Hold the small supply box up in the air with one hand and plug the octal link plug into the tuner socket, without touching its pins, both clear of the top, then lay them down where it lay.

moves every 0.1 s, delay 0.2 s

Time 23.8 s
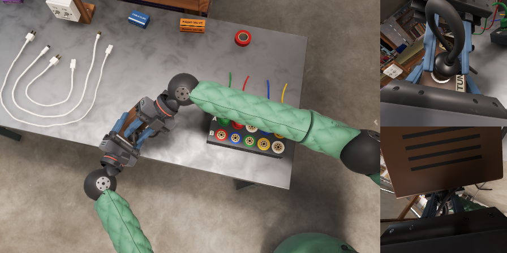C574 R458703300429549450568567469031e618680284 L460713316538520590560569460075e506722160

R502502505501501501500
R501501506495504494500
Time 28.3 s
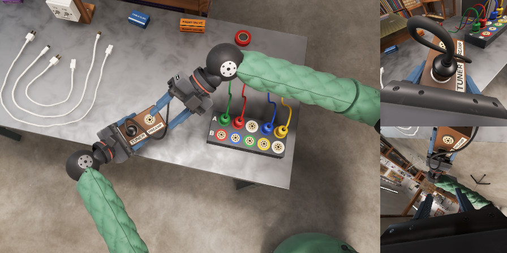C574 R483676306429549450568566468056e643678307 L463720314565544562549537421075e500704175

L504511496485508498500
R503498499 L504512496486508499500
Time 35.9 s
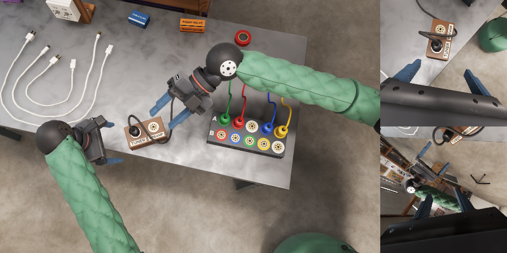C574 R482676306429549449568566468056e643678307 L445716300545588515530500405106e494677187

hold
hold
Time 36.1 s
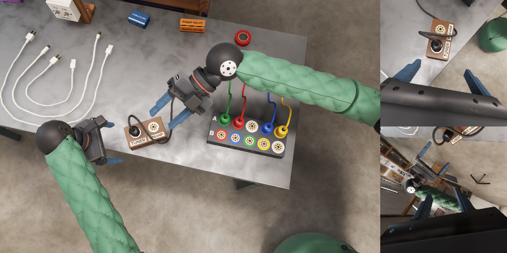C574 R482676305429549449568566468056e643678307 L445716300545588515530500405106e494677187

hold
hold
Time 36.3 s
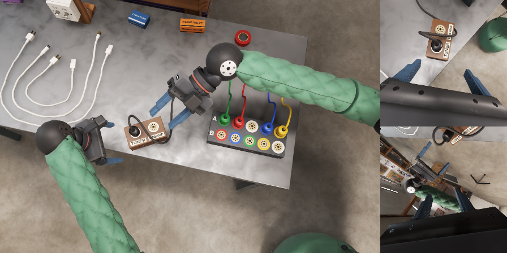C574 R482676306429549449568566468056e643678307 L445716300545588515530500405106e494677188

done
